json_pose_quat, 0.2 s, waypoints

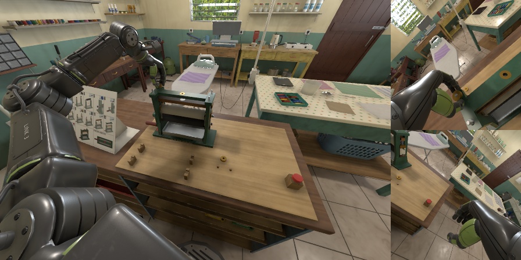R 350 -328 344, 0 0 -100, 97 26 0, 34, tips 15 22 125, 21 72 125, 4 71 125, -12 72 121, -27 74 109. L 522 490 277, 0 0 -100, -99 -14 0, 23, tips 18 -29 123, 24 -66 125, 6 -68 124, -10 -43 56, -22 -41 51. Base. Head 30 42. Camera 93 43 526, 64 37 -67, 50 -86 0
{"right": {"position": [0.350, -0.328, 0.344], "rotation": [0.000, 0.608, 0.794, -0.001], "gripper": 0.034, "thumb": [0.015, 0.022, 0.125], "index": [0.021, 0.072, 0.125], "middle": [0.004, 0.071, 0.125], "ring": [-0.012, 0.072, 0.121], "little": [-0.027, 0.074, 0.109]}, "left": {"position": [0.522, 0.490, 0.277], "rotation": [0.002, 0.755, -0.655, -0.001], "gripper": 0.023, "thumb": [0.018, -0.029, 0.123], "index": [0.024, -0.066, 0.125], "middle": [0.006, -0.068, 0.124], "ring": [-0.010, -0.043, 0.056], "little": [-0.022, -0.041, 0.051]}, "base": [0.000, 0.000, 0.000], "head": [0.528, 0.733]}

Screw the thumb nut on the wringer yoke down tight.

{"right": {"position": [0.351, -0.328, 0.343], "rotation": [0.000, 0.608, 0.794, -0.002]}, "left": {"position": [0.523, 0.489, 0.277], "rotation": [0.002, 0.867, -0.499, -0.001], "gripper": 0.024, "thumb": [0.015, -0.030, 0.124], "index": [0.024, -0.069, 0.126], "middle": [0.006, -0.070, 0.125], "ring": [-0.010, -0.041, 0.066], "little": [-0.021, -0.039, 0.060]}, "base": [0.000, 0.000, 0.001], "head": [0.531, 0.733]}
